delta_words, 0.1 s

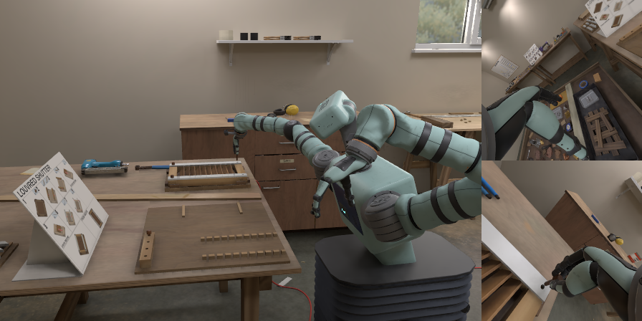R -21 532 1998, 0 100 0, -13 0 99, 6, tips 13 29 104, 21 46 105, 6 50 105. L 199 338 814, 0 100 0, 89 0 46, 81, tips 13 10 103, 18 -89 104, 3 -90 105. Base. Camera 1441, 0 28 96, 100 0 0

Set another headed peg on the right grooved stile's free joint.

R left 1 near 2 close 6t502518493i497492497m499489495 L right 0 B500500500
